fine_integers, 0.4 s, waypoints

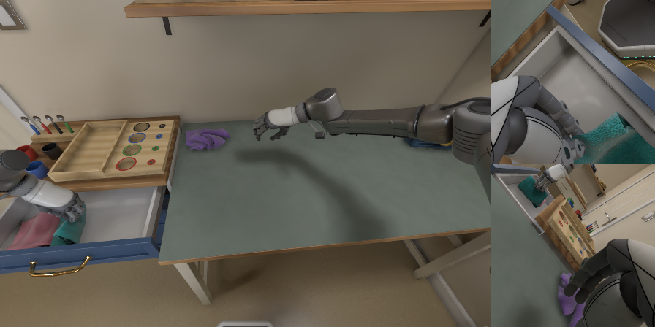R 726 -74 922, 33 29 -90, -10 96 28, 39, tips 14 23 134, 25 78 136, 7 79 135, -11 79 131. L 470 574 802, 8 29 -96, -4 96 28, 0, tips 19 -50 131, 24 -65 136, 7 -61 135, -11 -56 131. Base. Head 0 46. Camera 136 2 1395, 69 0 -72, 0 -100 0
72616,-7383,92193,-680,27588,4165,3874,1411,2344,13412,2478,7817,13579,686,7859,13519,-1142,7918,13126,47012,57351,80178,-473,30282,4399,0,1874,-5031,13146,2369,-6536,13642,665,-6072,13516,-1145,-5590,13132,0,0,0,12,8010

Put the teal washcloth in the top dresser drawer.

72641,-7368,92167,-680,27592,4165,3846,1423,2322,13414,2481,7812,13581,680,7812,13514,-1137,7875,13120,47364,55155,77728,-410,30208,5708,0,2174,-7931,11546,2071,-3937,12518,620,-4918,12915,-1145,-5490,13133,0,-1,-2,16,8004
